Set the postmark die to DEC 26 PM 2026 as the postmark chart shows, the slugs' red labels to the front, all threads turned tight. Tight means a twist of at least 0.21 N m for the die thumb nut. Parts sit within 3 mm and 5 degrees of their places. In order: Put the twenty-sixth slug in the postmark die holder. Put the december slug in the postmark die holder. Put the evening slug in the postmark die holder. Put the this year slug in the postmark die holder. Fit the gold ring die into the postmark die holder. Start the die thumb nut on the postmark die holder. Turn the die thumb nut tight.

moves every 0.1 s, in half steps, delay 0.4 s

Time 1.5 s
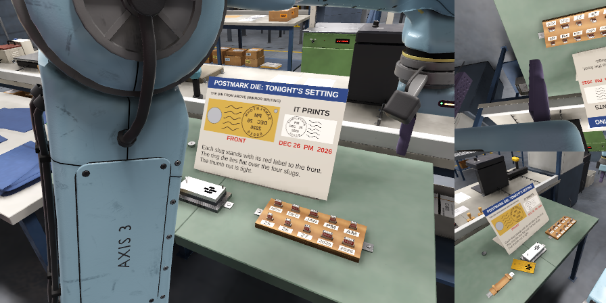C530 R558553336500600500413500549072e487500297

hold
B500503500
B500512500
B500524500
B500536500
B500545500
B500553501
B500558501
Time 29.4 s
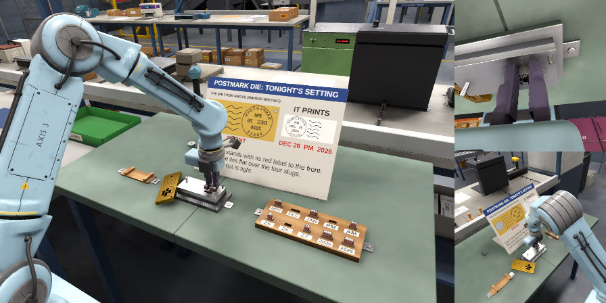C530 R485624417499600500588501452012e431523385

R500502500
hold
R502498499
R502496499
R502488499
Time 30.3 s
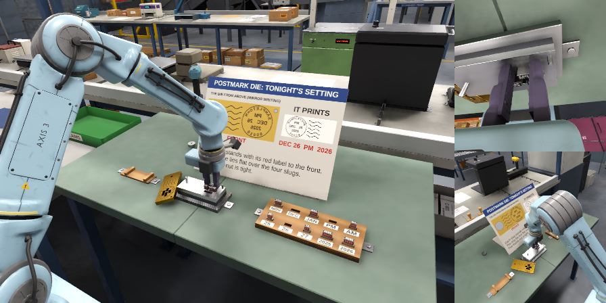C530 R485624417499600500588501452018e431523385

R570494452
R582498445500500500515
R588498443
R589500441
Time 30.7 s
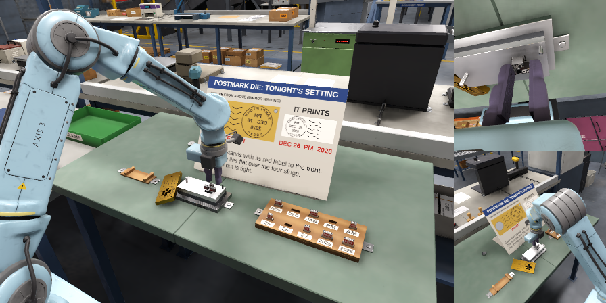C530 R488620415499600500588501452018e431521382

R588500440
R589500439
R588500440e565522475
R588502443e565524472
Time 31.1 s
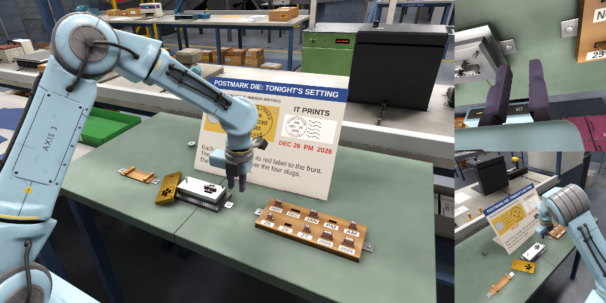C530 R505619404499600500588501452026e442523379

R588500443
R586500441
R588502440
R586502441
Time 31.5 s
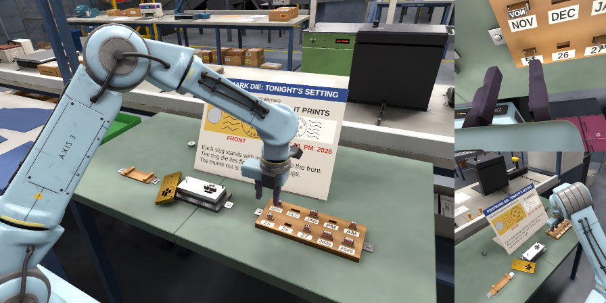C530 R525619391499600500588501452033e457528375

R583502444
R571504451
R559508461
R539512475500500497500
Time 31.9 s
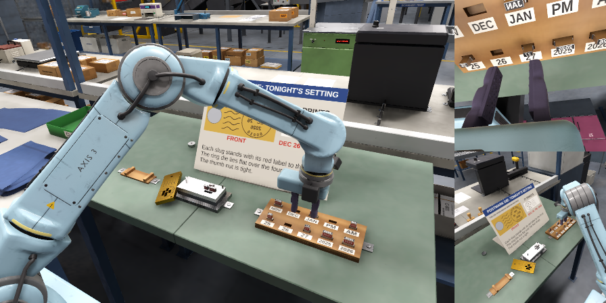C530 R544619378499600500588501452033e471535368

R518516487
R505514496
hold
hold
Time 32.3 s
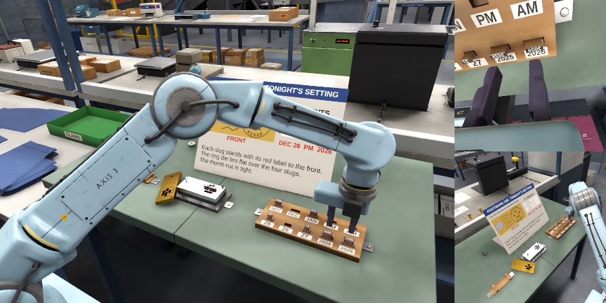C530 R561620367499600500588501452033e484545362

R500500500
hold
R500504500
R500512503
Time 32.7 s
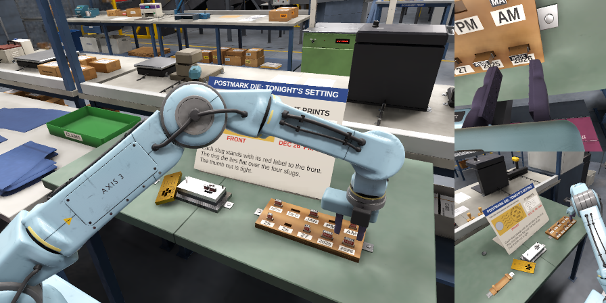C530 R563622365500600500588500452033e485547361

R500520503498500501500
R497524503
R497520503
R498516501
R500510500
